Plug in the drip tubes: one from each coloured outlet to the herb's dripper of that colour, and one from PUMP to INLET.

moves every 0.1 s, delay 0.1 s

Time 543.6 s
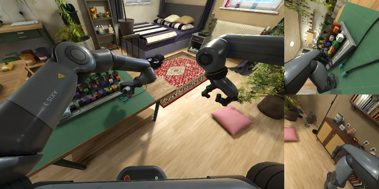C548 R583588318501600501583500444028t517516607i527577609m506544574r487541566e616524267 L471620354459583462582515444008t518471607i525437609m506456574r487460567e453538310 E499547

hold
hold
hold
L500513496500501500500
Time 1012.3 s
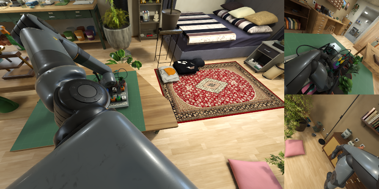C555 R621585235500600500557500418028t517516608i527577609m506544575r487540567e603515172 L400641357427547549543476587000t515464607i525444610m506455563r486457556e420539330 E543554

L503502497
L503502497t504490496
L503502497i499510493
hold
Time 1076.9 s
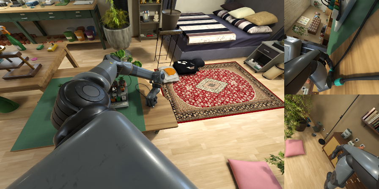C555 R621586235500600500557500418028t517516608i527577609m506544575r487540567e603515172 L521659333523582447572522566000t516464606i525441608m506456569r487460561e464578344 E543554

Lm500500497r500499497
hold
Lm500500497
L500502501m500499498r500499499
L500501501
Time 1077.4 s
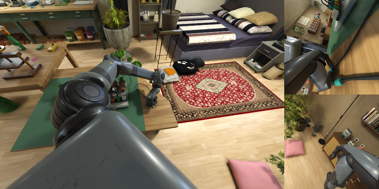C555 R621586235500600500557500418028t517516608i527577609m506544575r487540567e603515172 L521659333523582447572522566000t516464606i525441608m506456565r487459557e464578344 E543554

L500498501
L500496500
L500492500t504488494i499514491m500500499r500499499
L500489500t503492497i499510494
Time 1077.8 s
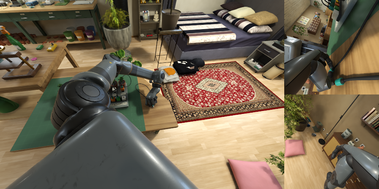C555 R621586235500600500557500418028t517516608i527577609m506544575r487540567e603515171 L521658332523582448572522566000t515464606i525442609m506455564r487458557e463577344 E543554

L500487500t503495498i499507496
L500487499
L500492500
hold
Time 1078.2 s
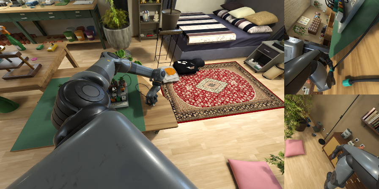C555 R621586235500600500557500418028t517516608i527577609m506544575r487540567e603515172 L521653332523582448572522566000t517464607i525442609m506455563r486457556e461574345 E543554

hold
hold
L488487507502500502500
L477475513505499504500
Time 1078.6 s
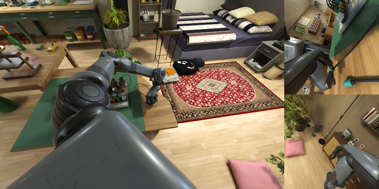C555 R621586235500600500557500418028t517516608i527577609m506544575r487540567e603515171 L518650334522583448572522566000t517464607i525442609m506455563r486457556e459573345 E543554

L478475513508498507500t502494497i499508495
L482481509511498510500t502495498
L486485508513498511500
L488487507513497511500i500507496
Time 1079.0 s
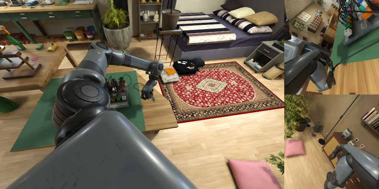C555 R621586235500600500557500418028t517516608i527577609m506544575r487540567e603515172 L510642339512592463567519571000t517464607i525442609m506455563r486457556e453563346 E543554

L489488507513497512500
L489489506513498512500
L489490506513498512500
L490491506513497512500
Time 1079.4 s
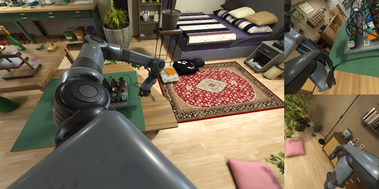C555 R621586235500600500557500418028t517516608i527577609m506544575r487540567e603515172 L505638342499598481562516577000t517464607i525442609m506455563r486457556e451558346 E543554

L490491506512497511500
L490491506513498511500
L490492505513498512500
L490491506513497512500
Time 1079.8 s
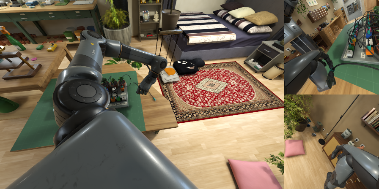C555 R621586235500600500557500418028t517516608i527577609m506544575r487540567e603515172 L500633346480598502556510582000t517464607i525442609m506455563r486457556e451554346 E543554

L490492506513497512500
L490492506513498512500
L490493506513498511500
L489493506513497511500
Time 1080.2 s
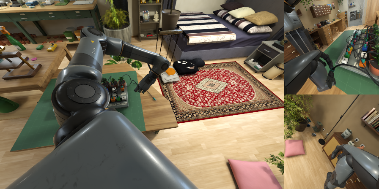C555 R621586235500600500557500418028t517516608i527577609m506544575r487540567e603515172 L494630350463591521552502585000t517464607i525442609m506455563r486457556e453552347 E543554

Re500500501 L488493506513497511500e506494501
L488494507512498512500e506493501
L488495508513498512500e506493501
L486495508513497512500e507493501
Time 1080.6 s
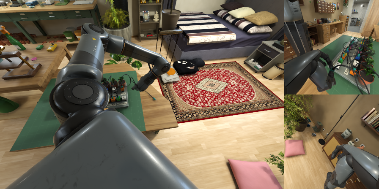C555 R621586235500600500557500418028t517516608i527577609m506544575r487540567e603514172 L489627353449579534550495587000t517464607i525442609m506455563r486457556e454549347 E543554

L485495509513497511500e509490501
L483495510513498511500e509490501
Re500501500 L480494512513498511500e507488500
L479494512512498511500e508488500
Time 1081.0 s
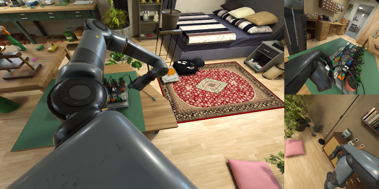C555 R621587235500600500557500418028t517516608i527577609m506544575r487540567e603515172 L480624359435559547548484586000t517464607i525442609m506455563r486457556e458545347 E543554

L487496508507498507500e506493500
Lt501494498
L499500500501500500500
hold
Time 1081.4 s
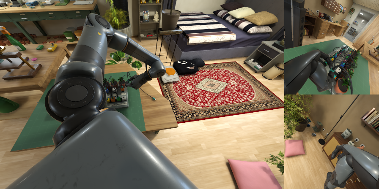C555 R621587235500600500557500418028t517516608i527577609m506544575r487540567e603515172 L477623361430551550548481586000t517464607i525442609m506455563r486457556e460543347 E543554

hold
hold
hold
hold
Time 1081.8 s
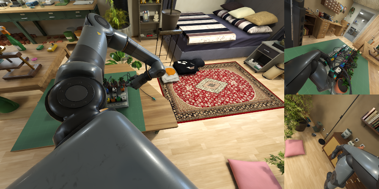C555 R621587235500600500557500418028t517516608i527577609m506544575r487540567e603515172 L477623361430551550548481586000t516464607i525442609m506455563r486457556e459543347 E543554

hold
hold
hold
hold
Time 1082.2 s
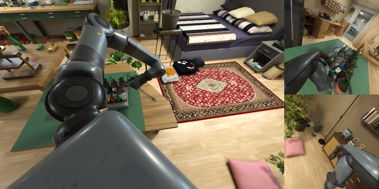C555 R621587235500600500557500418028t517516608i527577609m506544575r487540567e603515172 L477623361430551550548481586000t516464607i525442609m506455563r486457556e459543347 E543554

hold
hold
hold
hold
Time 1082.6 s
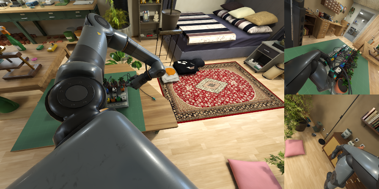C555 R621587235500600500557500418028t517516608i527577609m506544575r487540567e603515172 L477623361430551550548481586000t516464607i525442609m506455563r486457556e459543347 E543554

hold
hold
hold
hold
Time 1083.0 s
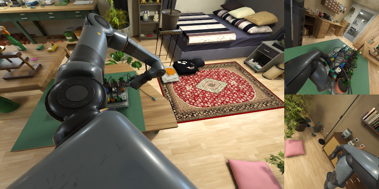C555 R621587235500600500557500418028t517516608i527577609m506544575r487540567e603515172 L477623361430551550548481586000t516464607i525442609m506455563r486457556e459543347 E543554

hold
hold
hold
L499500500
L492502500
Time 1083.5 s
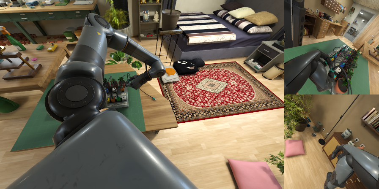C555 R621587235500600500557500418028t517516608i527577609m506544575r487540567e603515172 L477623361431551550548481586000t516464607i525442609m506455563r486457556e459543347 E543554

L483503500
L479503501
L479503501
L479504502501500500500
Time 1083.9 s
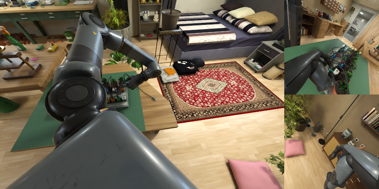C555 R621587235500600500557500418028t517516608i527577609m506544575r487540567e604515172 L469624361430551550548481586000t516464607i525442609m506455563r486457556e454542346 E543554

L480504502
L480503503
L480503504500499500500
L480504505
